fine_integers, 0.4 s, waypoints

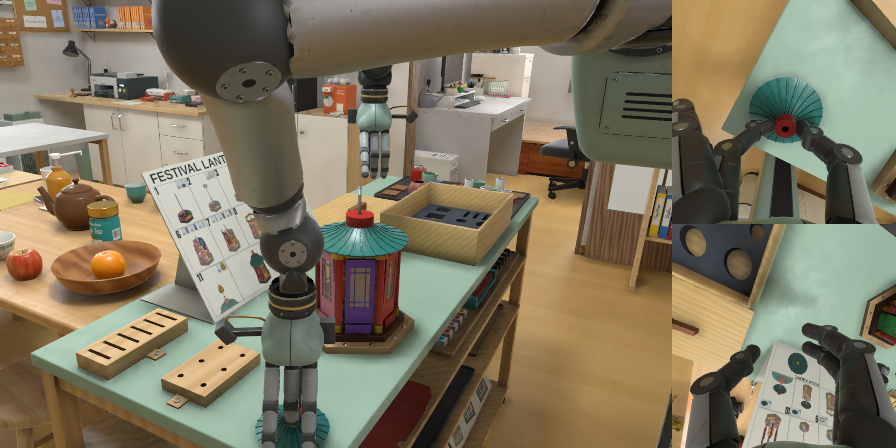R 560 -324 1019, -1 0 -100, -47 88 1, 48, tips 0 -37 145, 23 29 147, 0 29 147, -23 103 129. L 401 279 837, 0 1 -100, 47 -88 -1, 19, tips 0 20 145, 23 -98 133, 0 -16 147, -23 -95 136. Base. Camera 78 792 1310, 43 -84 -33, -89 -46 1
56032,-32399,101928,7523,-30368,-96,4830,0,-3717,14524,2303,2887,14696,0,2883,14714,-2303,10275,12909,40087,27898,83749,-30340,-7546,9,1860,0,2009,14512,2303,-9799,13330,0,-1621,14670,-2303,-9479,13577,0,0,0

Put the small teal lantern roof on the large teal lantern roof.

56041,-32394,101925,7523,-30367,-99,4269,0,-3095,14472,2303,2728,14680,0,2827,14598,-2303,10175,12909,40110,27522,86140,-30367,-7549,1,216,0,844,14086,2303,-8934,13943,0,20,14058,-2303,-9236,13693,-18,-3,-3
